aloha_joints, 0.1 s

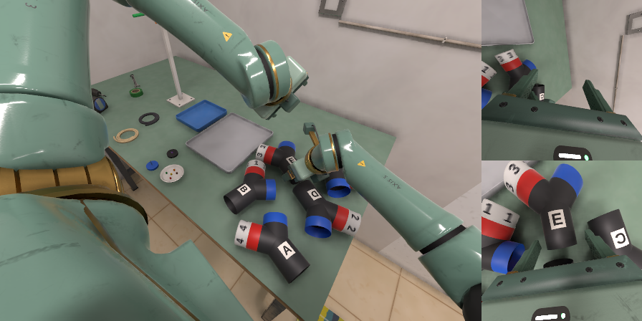R joints 80 -15 -84 56 -141 71 -20, 539 215 53, 28 40 -87, 93 -32 15, 86. L joints -23 133 32 136 70 -80 18, 524 296 268, 79 25 -56, 62 -29 73, 88. Torso joints 274. Camera 148 58 508, 47 50 -73, 73 -69 0
[-0.407, 2.324, 0.553, 2.378, 1.219, -1.395, 0.317, 0.80, 1.399, -0.266, -1.465, 0.982, -2.454, 1.237, -0.342, 0.78, 0.274]

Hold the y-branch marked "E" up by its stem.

[-0.406, 2.323, 0.553, 2.378, 1.219, -1.395, 0.317, 0.80, 1.364, -0.301, -1.470, 0.899, -2.451, 1.182, -0.363, 0.78, 0.274]
